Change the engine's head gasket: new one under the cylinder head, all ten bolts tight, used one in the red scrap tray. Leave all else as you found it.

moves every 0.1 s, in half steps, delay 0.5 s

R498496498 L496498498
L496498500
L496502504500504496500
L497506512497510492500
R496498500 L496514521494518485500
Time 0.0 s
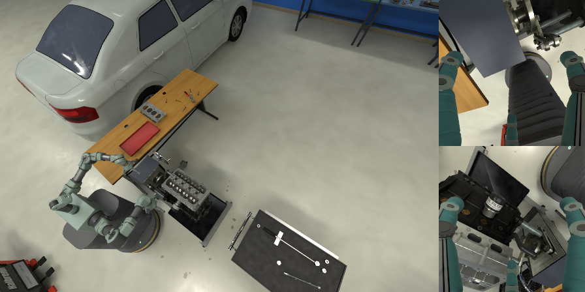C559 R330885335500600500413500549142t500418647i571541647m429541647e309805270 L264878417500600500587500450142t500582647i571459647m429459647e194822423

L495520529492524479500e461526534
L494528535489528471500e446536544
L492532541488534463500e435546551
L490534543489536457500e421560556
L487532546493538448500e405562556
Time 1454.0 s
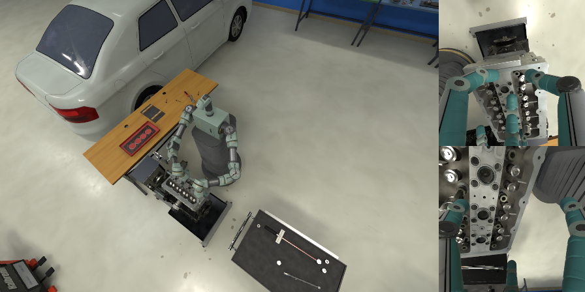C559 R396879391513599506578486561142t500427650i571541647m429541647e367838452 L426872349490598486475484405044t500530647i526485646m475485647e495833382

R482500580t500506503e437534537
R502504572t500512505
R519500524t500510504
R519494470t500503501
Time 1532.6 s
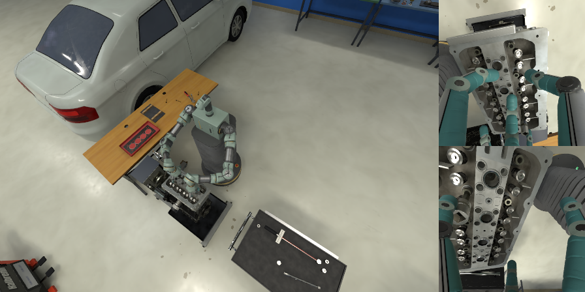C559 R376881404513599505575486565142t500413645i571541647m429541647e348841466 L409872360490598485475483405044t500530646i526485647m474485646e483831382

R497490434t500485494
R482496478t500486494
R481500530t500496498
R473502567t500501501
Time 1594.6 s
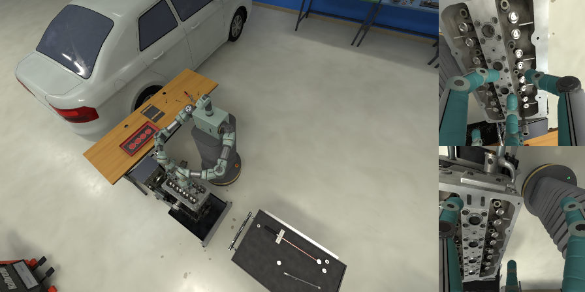C559 R362881420514599505575486565142t500419647i571541647m429541647e332840482 L393872372490598485475483405043t500530646i526486646m474485647e469820384

R481500528t500496498
R477502565t500501500
R477502573t500503501
R489504571t500505502
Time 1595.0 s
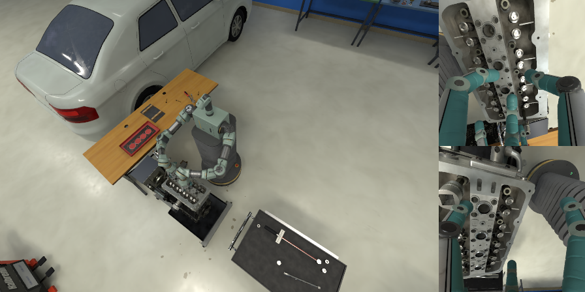C559 R366880410514599506575485564142t500427650i571541647m429541647e340839472 L393872372490598485475483405043t500530646i526486646m474485647e469821384

R507508568t500511505
R519502524t500510504
R519496474t500503501
R522492439t500499500
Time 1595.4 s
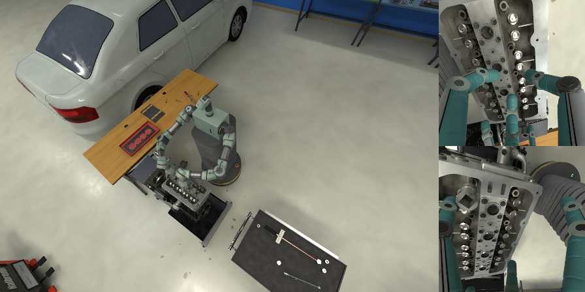C559 R362880409514599506575486565142t500413645i571541647m429541647e339839473 L393873371490598486475484404043t500530646i526486646m474485647e469821384

R523492433e556500438
R513488432t500493498
R497488436t500486495
R484494478t500487495
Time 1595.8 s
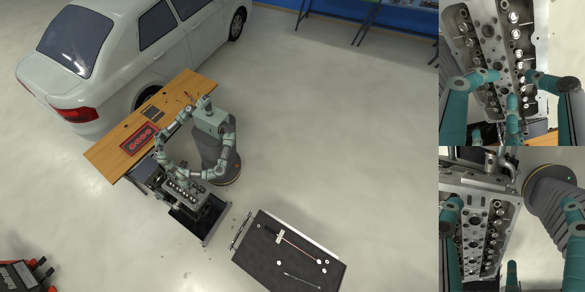C559 R362882420514599505575486565142t500419647i571541647m429541647e332840482 L393872372490598485475483405043t500530646i526486646m474485647e469821384

R483500530t500496498
R477504565t500501500
R475502573t500503501
R489506571
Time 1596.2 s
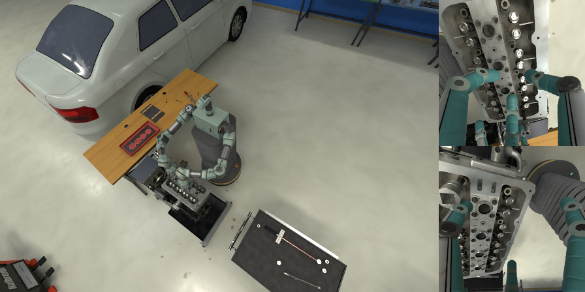C559 R366880410514599506575485564142t500427650i571541647m429541647e340840472 L393872372490598485475483405043t500530646i526486646m474485647e469821384

R507508568t500510505
R521502524t500509504
R519494472t500503501
R522490439t500499500
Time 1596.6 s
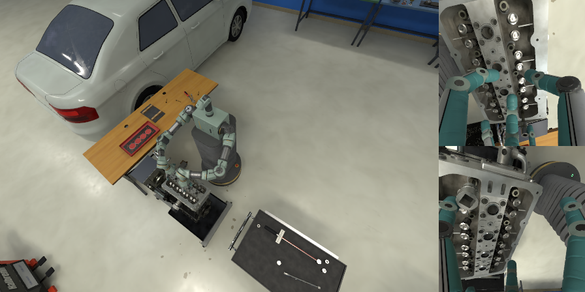C559 R362881409514599506575486565142t500414645i571541647m429541647e339839473 L393873371490598486475484404043t500530646i526486646m474485647e469821384

R521492433t500498499
R515488434t500492497
R499488436t500486495
R484494478t500486495e520504482
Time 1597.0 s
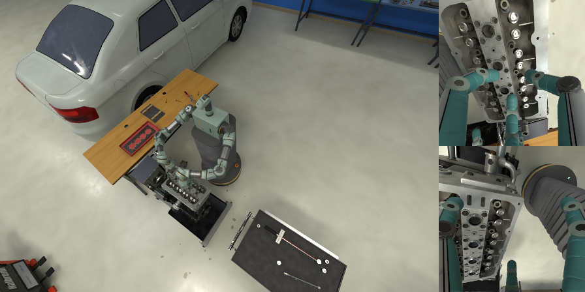C559 R361882420514599505575486565142t500419647i571541647m429541647e332841482 L393872372490598485475483405043t500530646i526486646m474485647e469821384

R481500528t500496499e482512522
R477502565t500501501e457518549
R475502573t500503501e453512553
R489506571t500505502e461516550
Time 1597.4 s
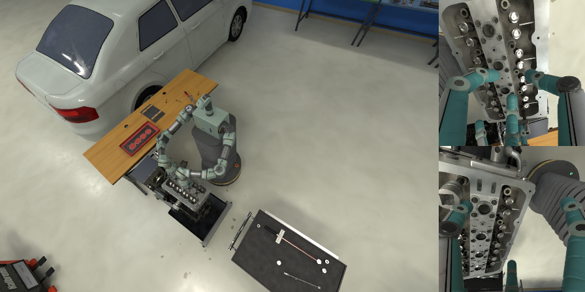C559 R366881410514599506575485564142t500427650i571541647m429541647e340839472 L393872372490598485475483405043t500530646i526486646m474485647e469821384

R507510568t500511504e469518546
R521504524t500510504
R519496474t500503501
R522490439t500499500
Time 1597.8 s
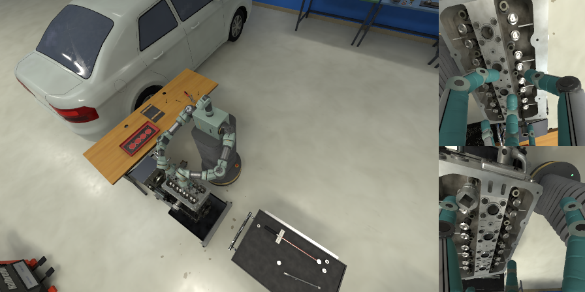C559 R362881409514599506575486565142t500413645i571541647m429541647e339839473 L393873371490598486475484404043t500530646i526486646m474485647e469821384

R521490433t500498499
R513488432t500493497
R497490436t500486495
R484494478t500487495
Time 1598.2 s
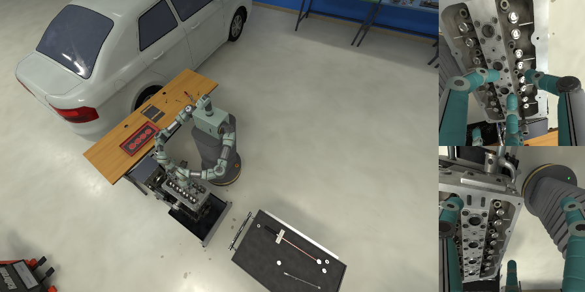C559 R361882420514599505575486565142t500419647i571541647m429541647e333842482 L393872372490598485475483405043t500530646i526486646m474485647e469820384

R483500530t500496499
R477502565t500501501
R477502573t500503501
R487506572
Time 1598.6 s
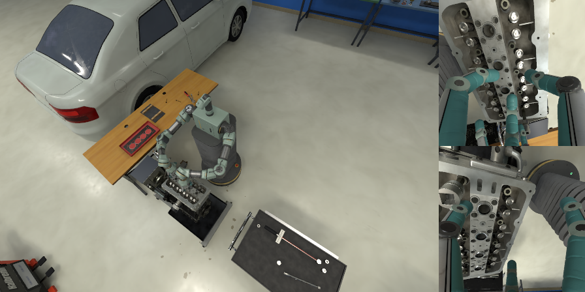C559 R365881408514599506575485564142t500423648i571541647m429541647e342839470 L393872372490598485475483405043t500530646i526486646m474485647e469821384

R505510572t500511504e467520548
R514506553t500510504e481518530
Rt500503502
Rt500499500
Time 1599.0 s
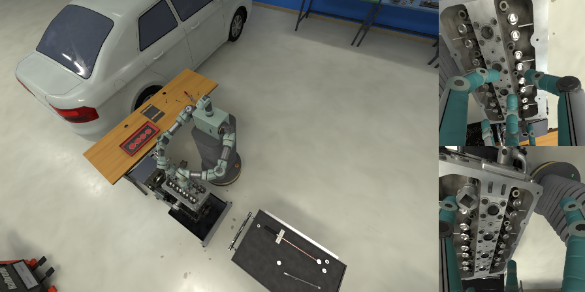C559 R362881411513599506575486565142t500411644i571541647m429541647e337840476 L393873371490598485475483405043t500530646i526486646m474485647e469820384

R502498500
Rt500498499
hold
hold
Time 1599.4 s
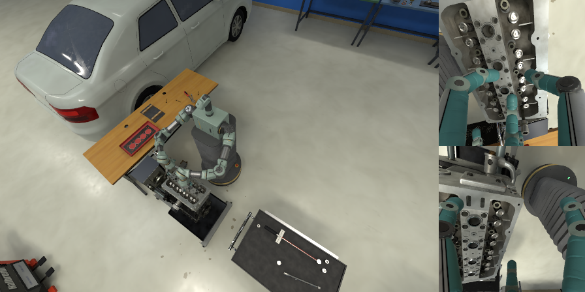C559 R361882421514599505575486565142t500419647i571541647m429541647e332842483 L393872372490598485475483405043t500530646i526486646m474485647e469821384

R505492475
R511490449
R519488432
R523492435 L502498500502492502500
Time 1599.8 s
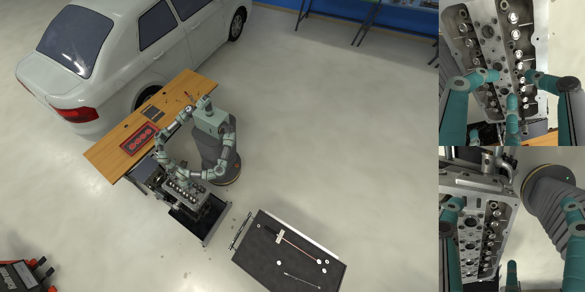C559 R362883421514599506575486565142t500418647i571541647m429541647e332842483 L393873371490598485475483405043t500530646i526486646m474485647e469821384

R519490432 L502498500505456508500
R501490434t500486495 L502500498509414513500
R483496476t500485495 L500500498512382517500
R481502528t500495498 L500498502514370519500
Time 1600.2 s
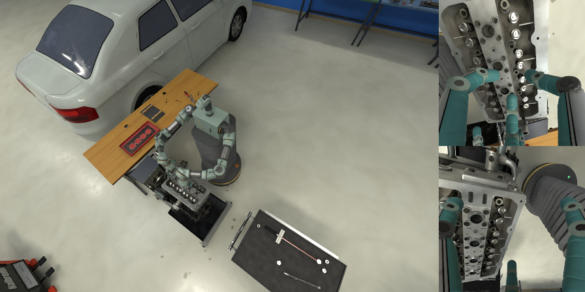C559 R362882416514599506575485564142t500420647i571541647m429541647e334841480 L393872372490598485475483405043t500530646i526486646m474485647e469821384

R477502565t500501501 L501494508512368519500
R478502575t500503501 L501492510512368519500
R490504573t500505502e463520550 L501494508512368519500
R507508568t500511504 L500496504514368521500
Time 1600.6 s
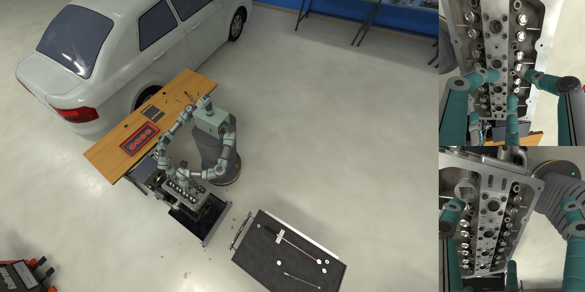C559 R365880405514599506575485564142t500418647i571541647m429541647e342839470 L393873371490598486506486401043t500530646i526486646m474485647e469820384

R519502524t500510504 L500496502514368521500
R519496472t500503501 L502498500514368521500
R522492439t500499500 L502498500514368519500
R523490433 L504500498514366519500
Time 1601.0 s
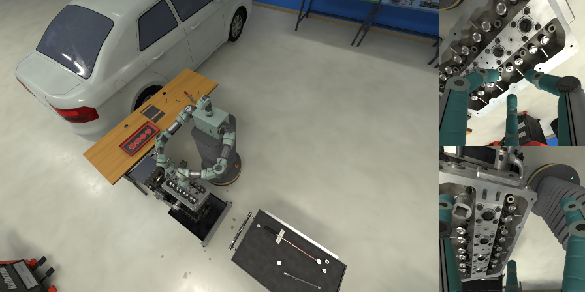C559 R360882415513599505575486565142t500411644i571541647m429541647e335840478 L393873372490598485581499442043t500530646i526486646m474485647e470813384

R513488434t500492497 L502498500514366519500
R497488436t500486495 L502498500514368519500
R484494478t500486495 L500498500512368519500
R483500528t500496499 L500496502512368519500
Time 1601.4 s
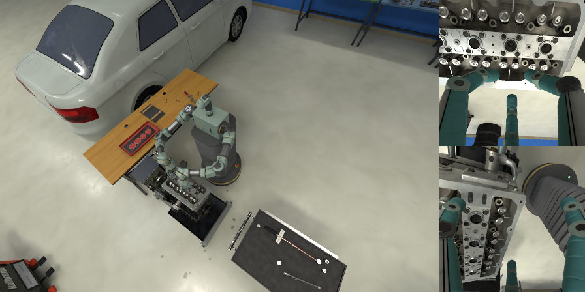C559 R363882416514599506575486565142t500421648i571541647m429541647e334842480 L393872372490598486599511507043t500530646i526486646m474485647e469809385

R477504565t500501501 L501496508512368519500
R475504573t500503501 L501494508512368521500
R487504572t500505502e463522550 L501496506512368521500
R506504574t500511504e467518548 L497496506512374519500
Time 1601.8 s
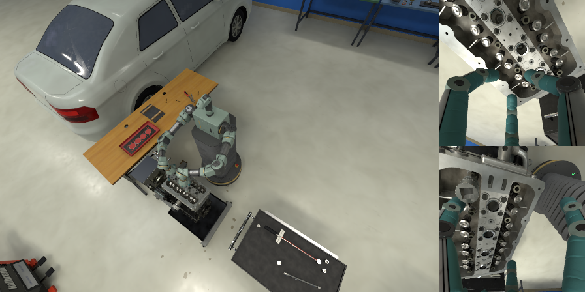C559 R364881405514599506575485564142t500418646i571541647m429541647e342839470 L393873371490599486562517577043t500530646i526486646m474485647e468803386

R514476559t500509504 L468498523509412513500
R501446544t500502501 L436500543505454506500
R462440542t500499500 L408504560
R423458556t500498499 L400506565
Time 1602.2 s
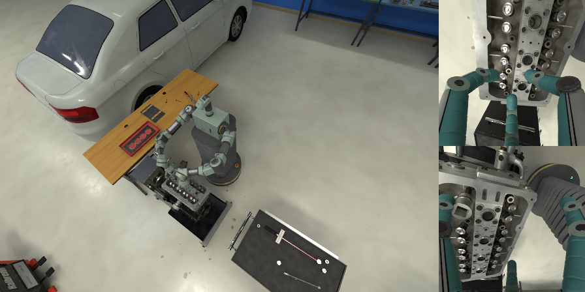C559 R360882413513599505575487565142t500410643i571541647m429541647e337840476 L393873371490598486487513598043t500530646i526486646m474485647e467797387

R395476569 L398504567
R389480574 L399504569
R391480572 L401502569
R398482567 L402502567
